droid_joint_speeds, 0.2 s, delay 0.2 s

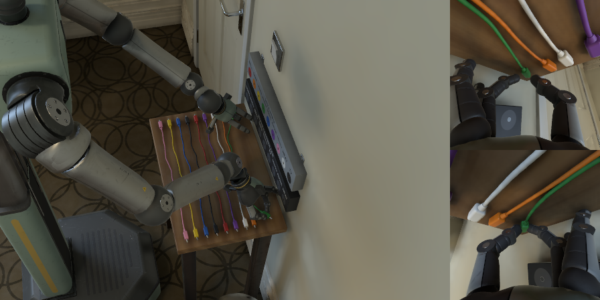R joints 34 17 -67 57 -6 -61 13, 627 -202 19, 46 -34 -82, 61 79 1, 6, tips 0 -14 144, 23 89 140, 0 10 145, -23 80 145. L joints 33 19 -66 62 -7 -66 14, 620 201 33, 45 36 -82, -62 78 0, 17, tips 0 18 143, 23 -85 141, 0 -16 145, -23 -82 143. Torso joints 914. Base. Camera 241 -971 1551, 17 55 -82, 97 -24 4

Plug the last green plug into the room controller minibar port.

[0.00, 0.00, 0.00, -0.01, 0.00, 0.01, 0.00, 1.00, 0.000, 0.000, 0.000, 0.000, 0.000, 0.000, 0.000, 0.000, 0.000, 0.000, 0.000, 0.000, -0.10, 0.12, -0.03, 0.34, 0.03, -0.20, 0.04, 0.81, 0.000, 0.000, 0.000, 0.000, -0.023, -0.020, 0.000, -0.007, 0.003, 0.000, -0.021, -0.018, 0.000, 0.000, 0.000, 0.00]
